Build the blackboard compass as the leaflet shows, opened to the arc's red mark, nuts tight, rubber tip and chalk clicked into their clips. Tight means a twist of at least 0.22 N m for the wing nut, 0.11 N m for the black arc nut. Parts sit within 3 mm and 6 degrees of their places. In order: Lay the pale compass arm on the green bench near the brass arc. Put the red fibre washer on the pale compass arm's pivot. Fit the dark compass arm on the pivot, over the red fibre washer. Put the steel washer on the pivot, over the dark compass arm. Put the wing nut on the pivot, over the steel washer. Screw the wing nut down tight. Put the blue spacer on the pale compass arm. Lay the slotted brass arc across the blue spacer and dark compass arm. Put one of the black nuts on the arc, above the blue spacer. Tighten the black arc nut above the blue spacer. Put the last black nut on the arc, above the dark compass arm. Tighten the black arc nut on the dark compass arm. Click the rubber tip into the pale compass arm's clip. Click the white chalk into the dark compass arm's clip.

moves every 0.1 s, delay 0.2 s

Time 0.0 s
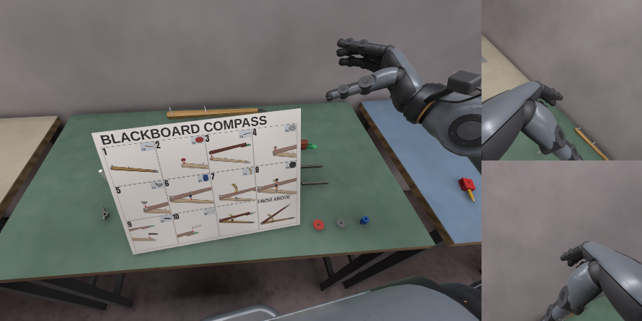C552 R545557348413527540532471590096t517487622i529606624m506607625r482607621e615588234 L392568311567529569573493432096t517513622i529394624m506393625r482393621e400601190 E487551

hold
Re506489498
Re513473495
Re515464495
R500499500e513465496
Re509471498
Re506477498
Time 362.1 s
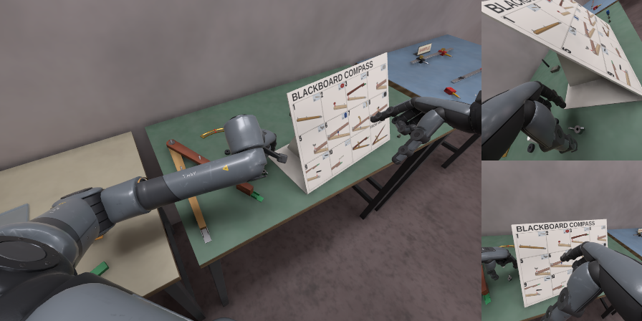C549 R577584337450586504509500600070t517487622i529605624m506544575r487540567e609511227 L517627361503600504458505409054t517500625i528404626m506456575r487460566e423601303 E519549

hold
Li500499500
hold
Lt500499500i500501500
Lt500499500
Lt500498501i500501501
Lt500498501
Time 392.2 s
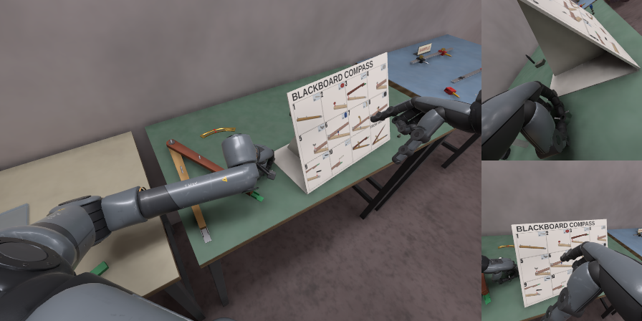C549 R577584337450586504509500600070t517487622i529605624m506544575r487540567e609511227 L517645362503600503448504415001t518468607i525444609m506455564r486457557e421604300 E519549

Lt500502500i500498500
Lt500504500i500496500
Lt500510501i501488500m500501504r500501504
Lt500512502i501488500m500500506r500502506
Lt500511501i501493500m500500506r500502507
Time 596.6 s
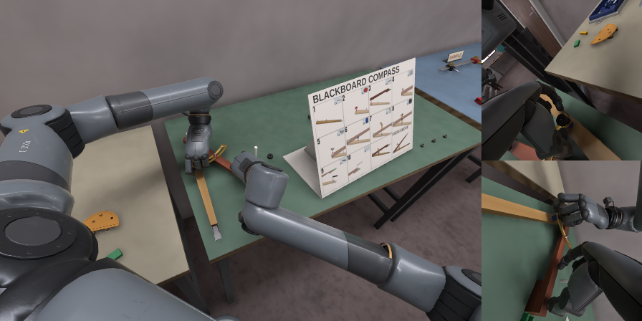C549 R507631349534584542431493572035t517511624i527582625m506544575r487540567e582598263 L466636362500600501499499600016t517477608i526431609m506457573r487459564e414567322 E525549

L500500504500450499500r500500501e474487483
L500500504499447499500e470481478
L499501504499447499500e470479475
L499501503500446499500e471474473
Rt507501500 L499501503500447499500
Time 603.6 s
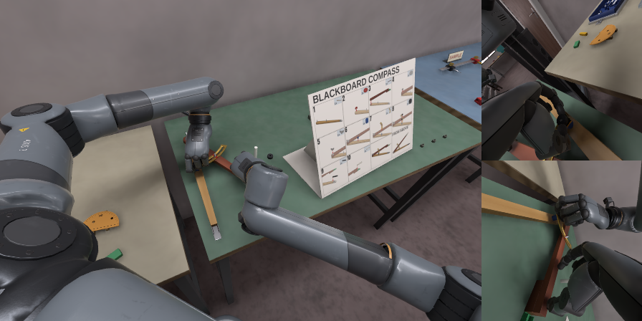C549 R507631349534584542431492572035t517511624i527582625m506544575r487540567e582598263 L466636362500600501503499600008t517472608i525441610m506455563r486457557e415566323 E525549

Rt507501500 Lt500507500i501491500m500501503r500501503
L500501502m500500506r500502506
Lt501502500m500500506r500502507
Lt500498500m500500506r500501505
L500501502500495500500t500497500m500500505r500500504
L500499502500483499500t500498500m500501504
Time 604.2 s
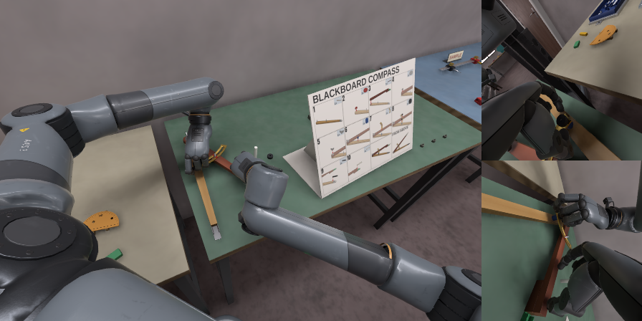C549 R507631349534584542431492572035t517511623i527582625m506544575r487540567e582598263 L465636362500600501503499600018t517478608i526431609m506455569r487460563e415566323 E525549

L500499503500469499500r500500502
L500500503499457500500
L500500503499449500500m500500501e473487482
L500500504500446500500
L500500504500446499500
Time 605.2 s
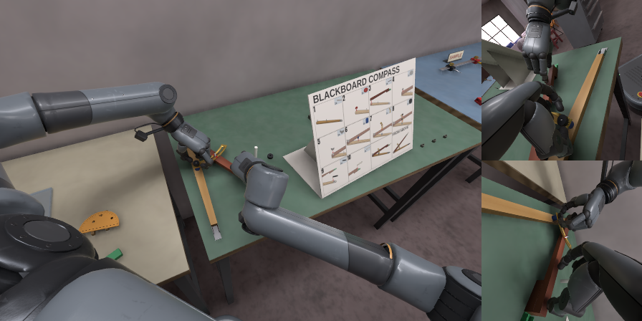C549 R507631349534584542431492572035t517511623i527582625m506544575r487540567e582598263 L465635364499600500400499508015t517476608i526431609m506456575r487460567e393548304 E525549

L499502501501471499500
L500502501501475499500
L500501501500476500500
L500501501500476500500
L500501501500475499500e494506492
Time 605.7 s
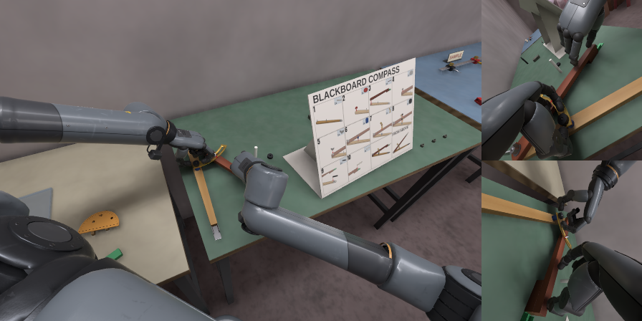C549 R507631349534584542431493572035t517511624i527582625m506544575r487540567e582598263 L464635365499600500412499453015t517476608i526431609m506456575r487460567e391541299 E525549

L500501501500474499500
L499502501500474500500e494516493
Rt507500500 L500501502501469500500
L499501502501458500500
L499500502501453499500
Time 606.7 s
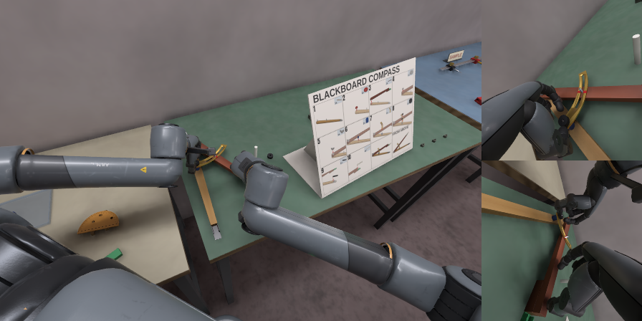C549 R507631349534584542431492572035t517511623i527582625m506544575r487540567e582598263 L463634364501600500509500400015t517476608i526431609m506456575r487460567e388562295 E525549

hold
L500503502499500500500
L500504502t500498500i500503500
Lt500495500i499506500
hold
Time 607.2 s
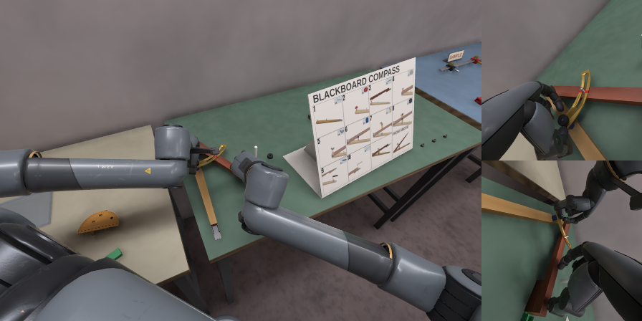C549 R507631349534584542431492572035t517511623i527582625m506544575r487540567e582598263 L463635363500600500513500401015t517476608i526432609m506456575r487460567e389564296 E525549

Li499506500
Lt500503500i499506500
Li499506500
Lt500501499i500501499
Rt508500500 Lt501496499i500503497m500500499r500500499
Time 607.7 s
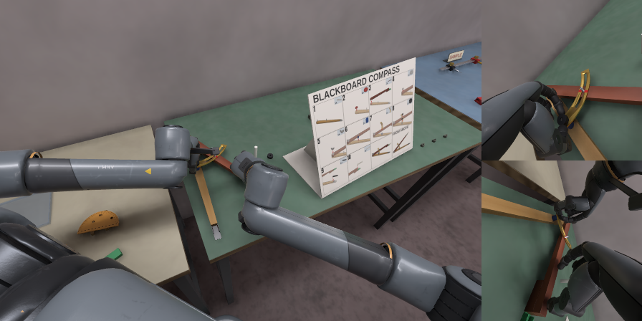C549 R507631349534584542431492572035t517511623i527582625m506544575r487540567e582598263 L463635364500600500513500401009t517473608i525440610m506456575r487460567e389564296 E525549

Lt501494498i500504496m500500497r500500497
Lt501496499i500503498
Lt500497499i500504498m500500497r500500497
Lm500500497r500500497
L500501502500502500500m500500497r500500497
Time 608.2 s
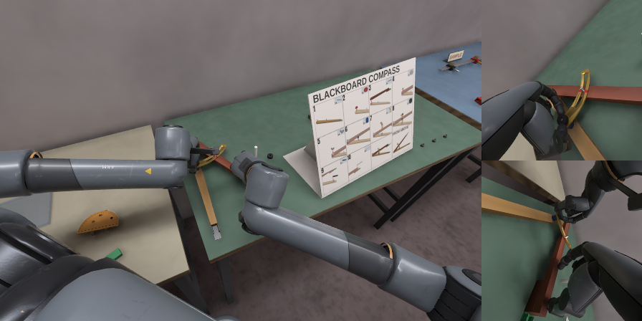C549 R507631349534584542431492572035t517511623i527582625m506544575r487540567e582598263 L463635363500600500513500401006t517471607i525441609m506456572r487459564e389564296 E525549

L501501502500509500500m500500497r500500497
L501501502499518500500
Rt508501500 L501501503499531500500m500500497r500499497
Rt508501501 L502501503500541500500
L502502502500543500500t501497499i500506498m500500497
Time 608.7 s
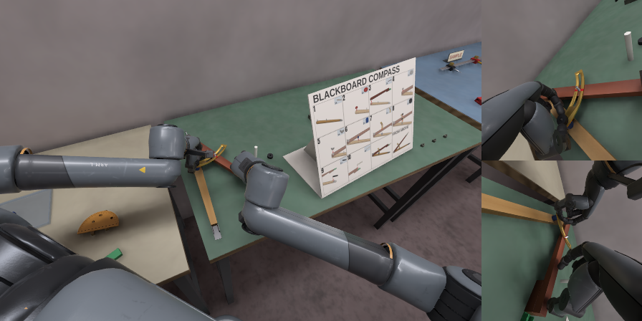C549 R507631349534584542431492572035t517511623i527582625m506544575r487540567e582598263 L463635364500600499485499401006t517471607i525441609m506456567r487459559e387556295 E525549

L502502501499541500500t501496498m500499498r500499499e505468505
L502502502499537500500t500495498i499508497m500499498
L501501503500530500500t500494498i499508496r500499499e508483509
L500501502500525500500t501493497i500509495
R503512501 L500501502500524500500i499508496
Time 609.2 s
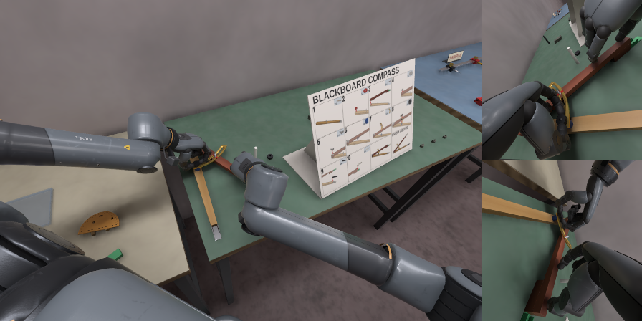C549 R507631349534584542431492572035t517511624i527582625m506544575r487540567e582598263 L464636364499600500424499435005t517471607i525442609m506455564r486458557e389542297 E525549

L501501502500526501500t501491497i499510495
L502501501499528501500
L502501501499531500500
L502501500499534500500
Rt507500500 L502501500499541500500
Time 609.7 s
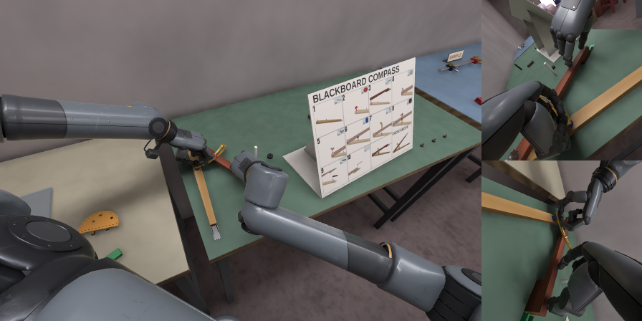C549 R507631349534584542431492572035t517511624i527582625m506544575r487540567e582598263 L464635365499600501404499472005t517470607i525442609m506455564r486457557e391542300 E525549

L502501500499548501500
L502501500499551501500
L502501499499551501500e526527526
L501501499499551501500
L500501499499551501500
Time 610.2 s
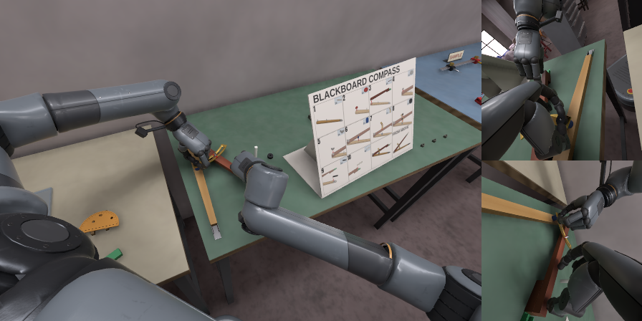C549 R507631349534584542431492572035t517511623i527582625m506544575r487540567e582598263 L466636364500600501414499551005t516470607i525442609m506455564r486457557e398557310 E525549

L500501498500551501500
L500501498500548501500
Ri500501500 L499501499499537502500e519504512
L499501500499525502500t502493497i500507496
Rt507502500 L500501500500513501500t501498499i500503499
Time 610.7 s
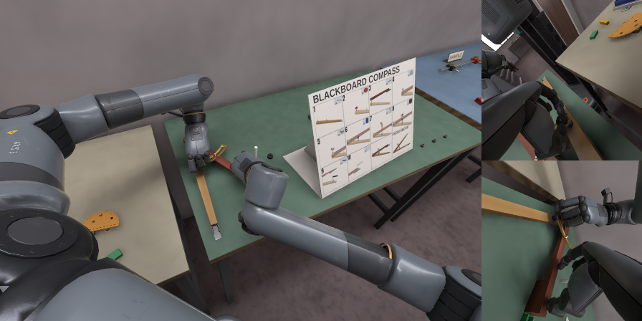C549 R507631348534584542431492572035t517511623i527582625m506544575r487540567e582598263 L466636362501600501492499600005t516470607i525442609m506455564r486457557e414566322 E525549

Rt507502501 Lt500501500i500499500
Lt499501500i500499500
L500501501t499502500i500498500
Lt499502500i500498500
Lt500506501i501493500m500500502r500501502
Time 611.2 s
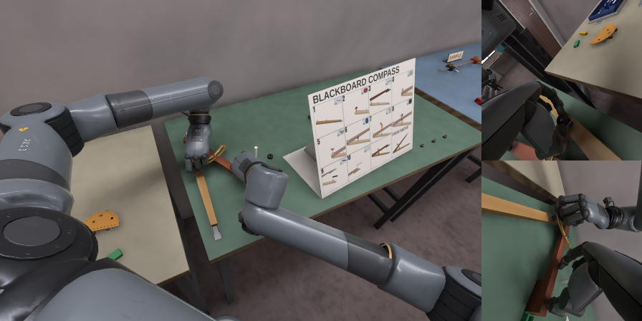C549 R507631349534584542431493572035t517511624i527582625m506544575r487540567e582598263 L466636362501600501503499600009t516473608i525440610m506455564r486457557e415566323 E525549

Lt501507500i501492500m500501505r500501505
Lt501503499m500500506r500501505
Rt507501500 Lt501499499i500497499m500500506r500501506
L500501502500498500500m500500506r500501505
L500500502500487500500r500501504
Rt507501500 L500498502500473500500
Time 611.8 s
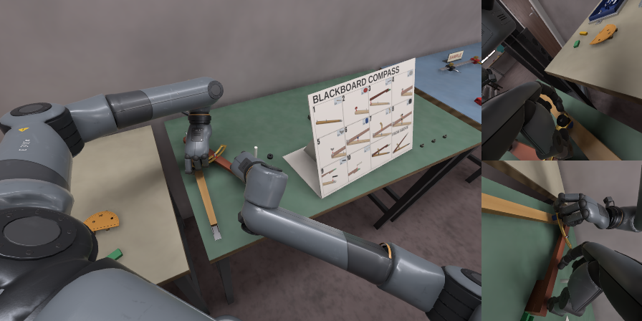C549 R507631349534584542431493572035t517511624i527582625m506544575r487540567e582598263 L466636362500600501503499600017t517477607i526432609m506456571r487459563e415566323 E525549

Ri500500501 L500499503500460500500m500500501
L500500504499451500500
Rt507501501i500500501 L500501504499447499500e471484479
L499501504500446499500e469477475
L499501504500446499500e470472473
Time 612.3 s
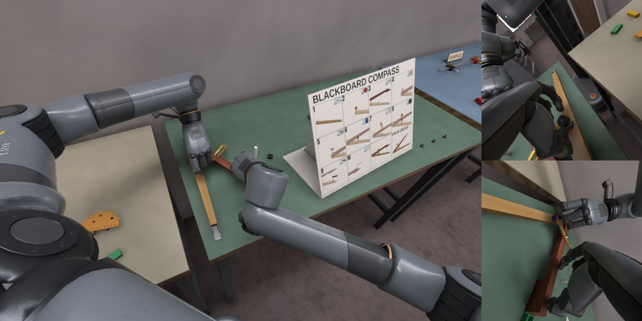C549 R507631349534584542431492572035t517511623i527582625m506544575r487540567e582598263 L466635363499600501441499581016t517476607i526431609m506456574r487460566e404562315 E525549

Ri500500499 L499501503500447499500
L499501503500449499500
L498501503500452500500
L499502502500460500500
L500501501501469499500
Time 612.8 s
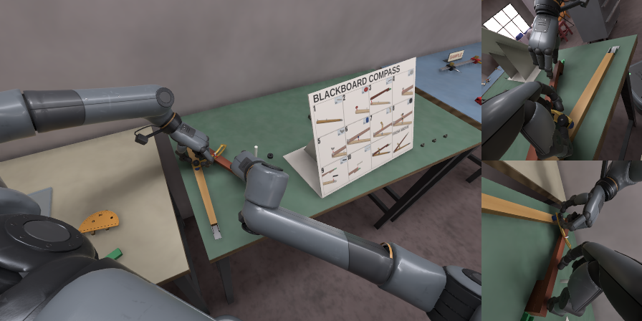C549 R507631349534584542431493572035t517511624i527582625m506544575r487540567e582597263 L465634364499600500400499496016t517476607i526431609m506456574r487460566e392546303 E525549

Rt507500500 L499502501501475499500
L499502501500476500500
L500501501500476500500
L500501501500476499500
L500501501500475499500e495507494
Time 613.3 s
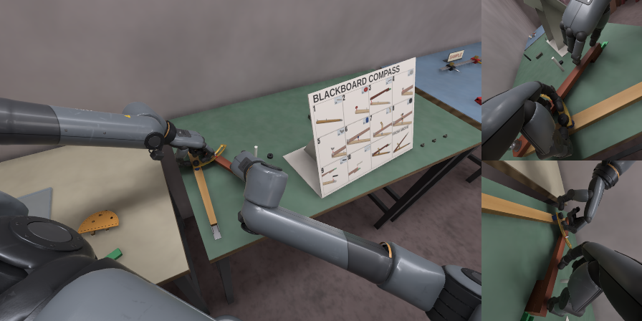C549 R507631349534584542431493572035t517511623i527582625m506544575r487540567e582598263 L464634364498600500417498444016t517476607i526431609m506456574r487460566e390540298 E525549

Ri500500501 L500501501500474500500
L499501501500472500500e494518494
L500501502501463499500
L498501502501453499500
L498500502501456500500
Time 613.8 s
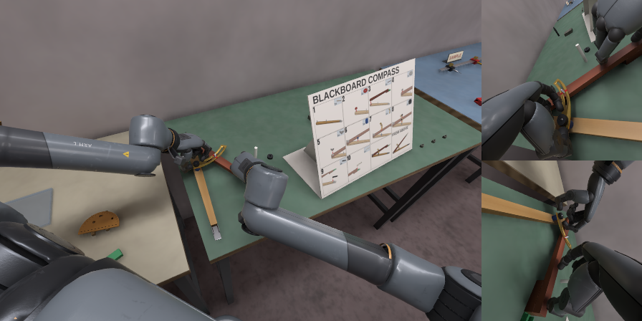C549 R507632349534584542431492572035t517511623i527582625m506544575r487540567e582598263 L464635364499600499448499415016t517476607i526431609m506456574r487460566e388545295 E525549

L499500501500465500500
L500501500499480500500
L501502501
hold
L500501502500500501500
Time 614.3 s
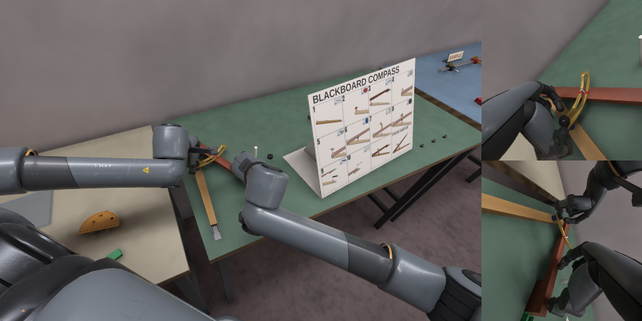C549 R507631349534584542431492572035t517511623i527582625m506544575r487540567e582598263 L463635363501600500512499401016t517476607i526431609m506456574r487460566e388563296 E525549

Ri500501499
L501501501
L501502501
L501503502
L501505502t500498500i500502500
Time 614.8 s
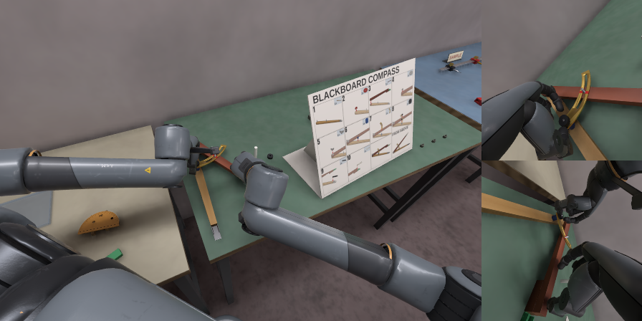C549 R507631349534584542431492572035t517511623i527582625m506544575r487540567e582598263 L463635364500600500512500401016t517476607i526431609m506456574r487460566e389563296 E525549

Rt508501501i500500501 Lt500495500i500505500
hold
Li500505500
Lt500503500i500505500
Li500505500
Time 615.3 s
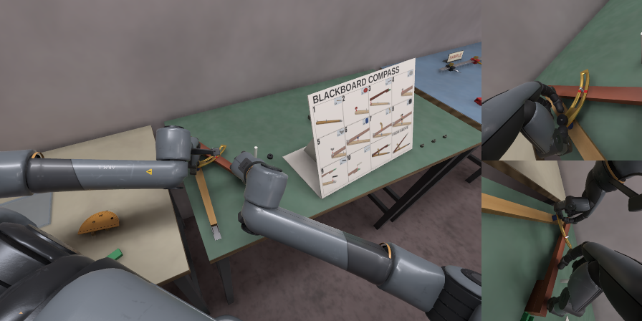C549 R507631349534584542431493572035t517511624i527582625m506544575r487540567e582598263 L463636364500600500512500401011t517473607i526435609m506456574r487460566e389564296 E525549

Rt508500500 Li499505500
Lt500501500i500500499
Lt501496499i500502498m500500499r500500499
Lt501492498i500505497m500500497r500500497
Lt501491497i500508496
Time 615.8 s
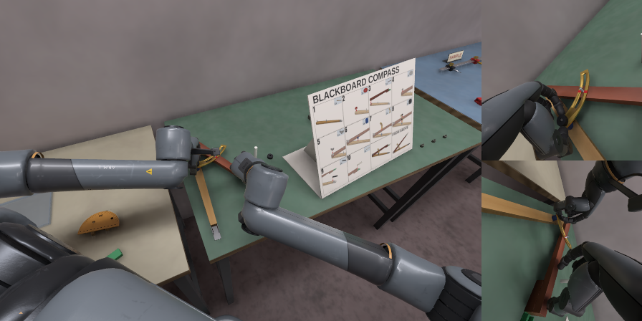C549 R507631349534584542431492572035t517511624i527582625m506544575r487540567e582598263 L463636364500600500512500401010t517475607i525440608m506456574r487460566e389564296 E525549

Lt500496499i499505498m500500497r500500497
Lt500498500i499504499m500500497r500500497
Lm500500497r500500497
L500501502500501500500m500500497r500500497
L500502502500508500500m500500497r500500497
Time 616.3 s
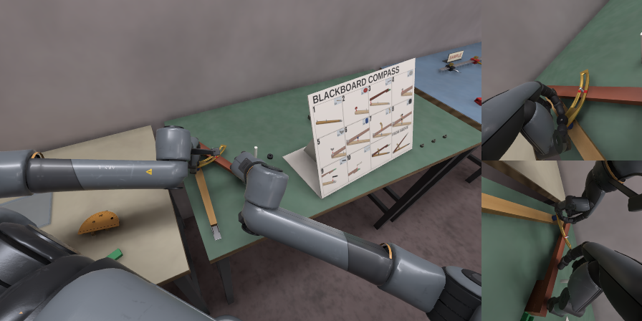C549 R507631349534584542431492572035t517511623i527582625m506544575r487540567e582598263 L463636364500600500512500401007t517471608i525441609m506456569r487460561e389564296 E525549

L501502502500518500500
L501502503499531500500i500505498m500500497r500499498
L502502503499542500500
L502502502499543500500t501497498i500505497m500499498r500499499
L502502502499540500500i500506497r500499499e505469505
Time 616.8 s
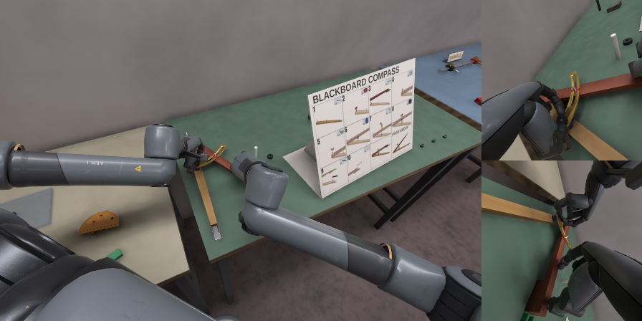C549 R507631349534584542431492572035t517511623i527582625m506544575r487540567e582598263 L464636364499600500469499405006t517471608i525441609m506456565r487459558e387552295 E525549

L502502502500536500500t501495498i500508496r500499499
L501501503500530499500m500500499r500499499e507484508
L500501503500526500500t500494497i499509495
L500501503500524501500
Rt507500500i500500499 L501502501499525501500
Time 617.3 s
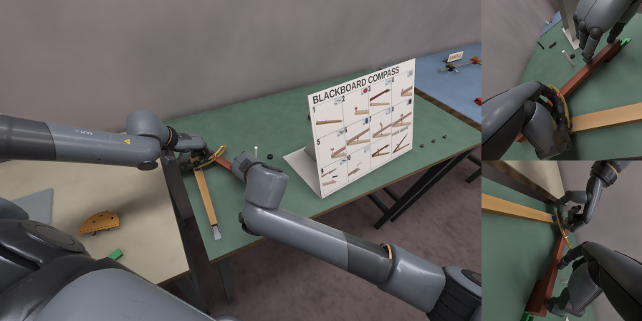C549 R507631349534584542431492572035t517511623i527582625m506544575r487540567e582598263 L464636365500600500419500441006t518471607i525441609m506455563r486457556e390541298 E525549

L501502501499528501500t500494498
L502501501499531500500
Ri500499500 L502501501499533500500
L502501500499540500500
Rt507500501i500499501 L502501500499547501500e515529522
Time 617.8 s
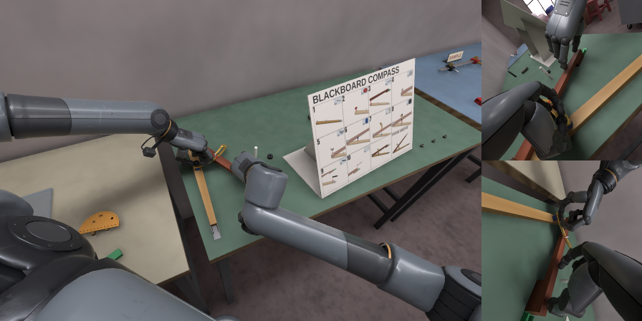C549 R507632349534584542431493572035t517511623i527583624m506544575r487540567e582598263 L465636364500600501401500489006t518471607i525441609m506455563r486457556e393547303 E525549

L502501499499551501500
L502501499499552501500
L501501499499551501500
L501501498500551501500e530518524
Rt507501500 L500501498500551502500
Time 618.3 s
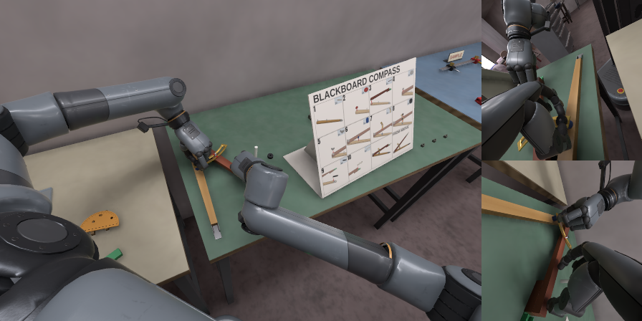C549 R507631349534584542431492572035t517510623i527581625m506544575r487540567e582598263 L466636363501600501424500565006t518471607i525441609m506455563r486457556e401559312 E525549

L500501498500548502500
L500501499499538502500
Rt507502501 L500501499499527502500t500495498i499507496
L500501500500515501500t500498499i500503499
L501501500500505501500t500501500i500499500
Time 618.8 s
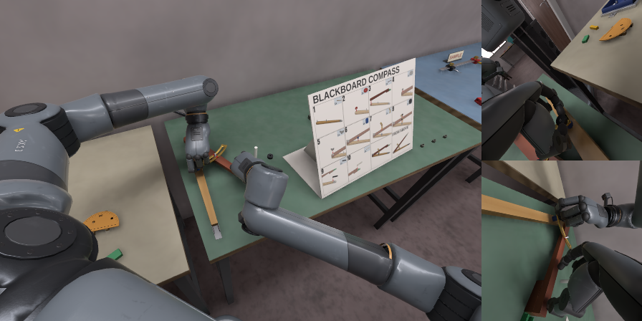C549 R507631349534584542431492572035t517510623i527581625m506544575r487540567e582598263 L466636362501600500495500600006t518471608i525442609m506455563r486457556e414566322 E525549

Ri500501500 Li500499500
Lt500502500i500498500
Lt500503500i500498500
Lt500506501i501494500m500500501r500500501
Lt500506500i501492500m500501505r500501505
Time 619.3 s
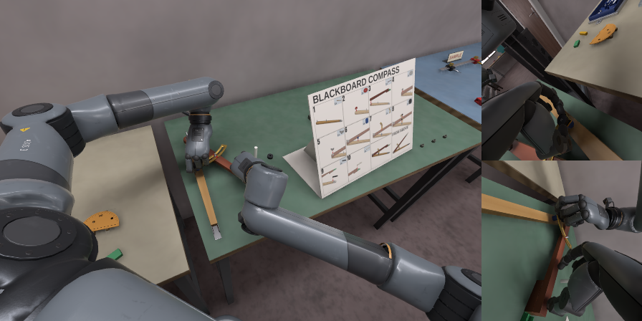C549 R507631349534584542431493572035t517511624i527582625m506544575r487540567e582598263 L466636362500600500503500600010t518474608i525439609m506455563r486457556e415566323 E525549

Rt507501500 Lt500502500m500500506
Lt499498499m500500506r500501505
L500501502500499500500m500500506r500501505
L500500502500488500500m500501505r500501505
L500498503500474500500e489492495
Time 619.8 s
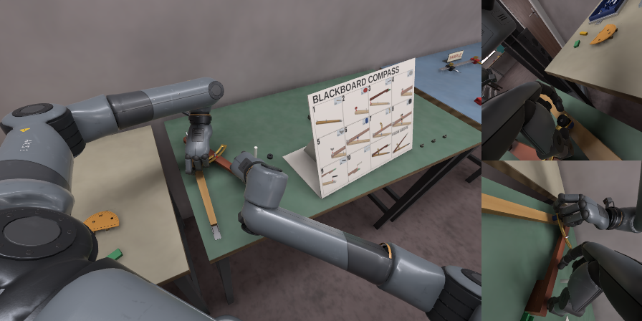C549 R507631349534584542431492572035t517511623i527582625m506544575r487540567e582598263 L466636362500600501503499600016t517477608i526431609m506456571r487459563e415567323 E525549

Rt507500500 L500499503500461500500m500500502
L500500504499452500500r500500501
Ri500500501 L499501504499447499500
L500501504500446499500
L499501503500446499500e470474473
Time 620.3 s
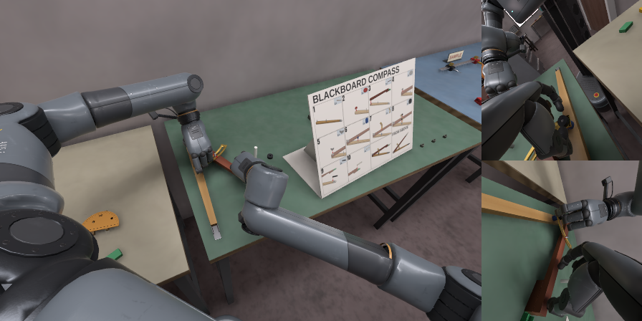C549 R507631349534584542431492572035t517511623i527582625m506544575r487540567e582598263 L466635363499600500443499582016t517476607i526431609m506456575r487460566e408563318 E525549

Rt507501501 L499501503500447499500
L499501503500449499500
L498501503500451500500
L498502502500459500500
Ri500501499 L500502501500469499500
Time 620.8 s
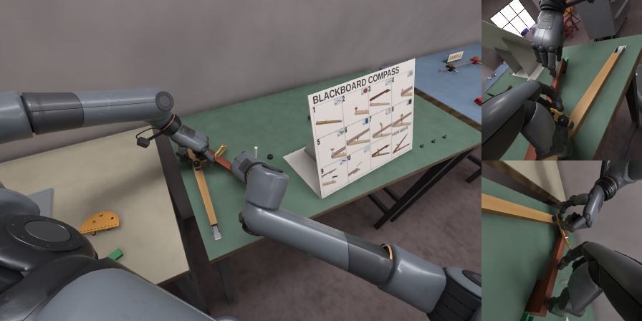C549 R507632349534584542431492571035t517511624i527582626m506544575r487540567e582598263 L465635364499600500400499498016t517476607i526431609m506456575r487460567e394550305 E525549

Rt507501500 L500502501500475499500
L499501502501476500500
L500501501501476500500
L501501500500476499500
L500502500500476499500
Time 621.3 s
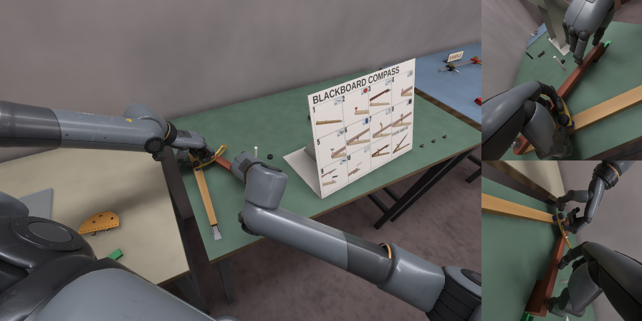C549 R507632349534584542431493572035t517511623i527582625m506544575r487540567e582598263 L464635365499600500416499446016t517476607i526431609m506456575r487460567e391541299 E525549

L500501502500475499500e495510494
L500501502500475500500e494517494
Ri500499501 L499501501500466500500
L498500502501455500500
L498500502501454499500
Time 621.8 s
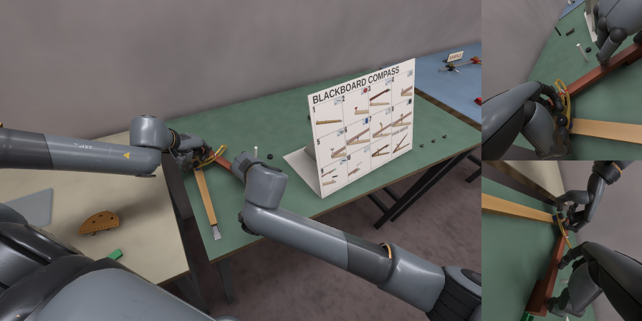C549 R507632349534584542431493572035t517511623i527582625m506544575r487540567e582598263 L464636364499600499457499410016t517476607i526431609m506456575r487460567e388547295 E525549

Rt507501501 L499500501500461500500
L500501500500476500500
L501502501500491501500
L500502501499498501500
hold
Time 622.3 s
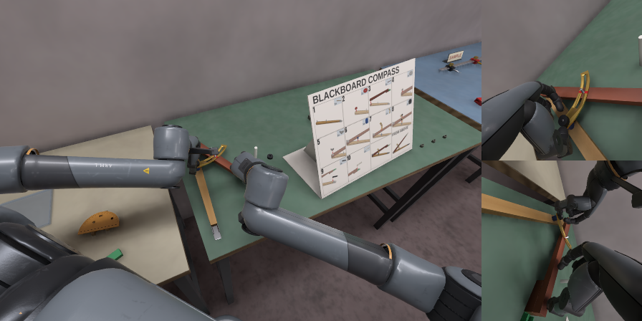C549 R507632349534584542431492572035t517511624i527582625m506544575r487540567e582598263 L463635364500600500512500401016t517476607i526431609m506456575r487460567e389562297 E525549

hold
L501503503
L500504503500500500500t501498500i500503500
Rt507500500i500500499 L500504503t500495500i499505500
L500502502
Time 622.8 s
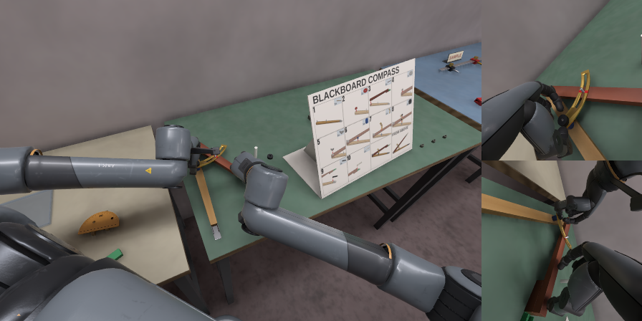C549 R507632349534584542431492572035t517511624i527582625m506544575r487540567e582598263 L463636364500600500512500401015t517476607i526432609m506456575r487460567e389563297 E525549

Li500505500
Lt500503500i499505500
Li499505500
Li499505500
Ri500500501 Li499505500
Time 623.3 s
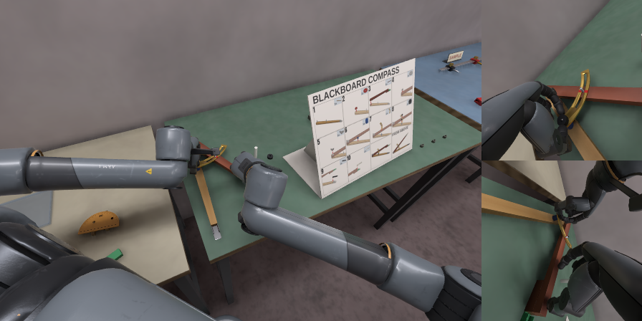C549 R507632349534584542431493572035t517511623i527582624m506544575r487540567e582598263 L463636364500600500512500401009t517474608i525439609m506456575r487460567e389563297 E525549

Lt501498500i500502499
Ri500500501 Lt501492498i499506496m500500498r500500498
Lt502485495i499512491m500500497r500500497
Li499513491m500500497
Lt501492497i499509494m500500497r500500497
Lt501494497i499508495m500500497r500500497
